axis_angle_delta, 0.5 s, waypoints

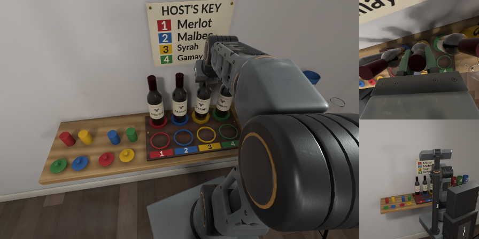R 436 -125 217, 48 -15 -86, -29 -96 0, 28. Base. Camera 12 139 592, 59 -23 -77, -36 -93 0

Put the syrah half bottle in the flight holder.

position: 0.0 0.0 -0.2; rotation: 0.42 0.91 0.00 0.5; gripper: 4.8
base: 0.0 0.0 0.0
